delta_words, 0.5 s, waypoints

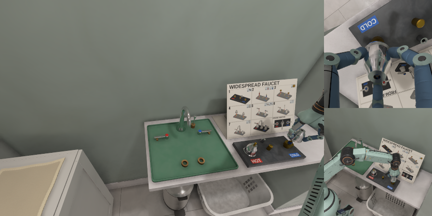R 632 492 406, 0 100 0, -64 0 77, 40, tips 0 -29 146, 24 13 145, -25 14 145. Base. Camera 604, 0 63 78, 100 0 0

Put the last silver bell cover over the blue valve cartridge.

R down 38 close 15t500518493i478488489m523487488 B500500500
